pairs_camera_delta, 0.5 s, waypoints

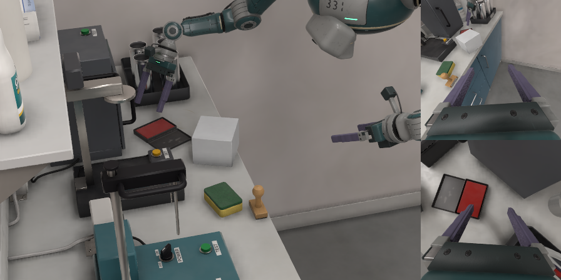R -184 -109 2106, -32 94 11, -77 -32 55, 80. L 340 -17 1709, -52 7 85, 80 -30 51, 80. Camera 2004, -3 -84 -54

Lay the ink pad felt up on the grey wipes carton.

R: position x=+30 y=+16 z=-49 rotation rx=-4.4 ry=+4.7 rz=+9.0 | L: position x=+0 y=+0 z=+0
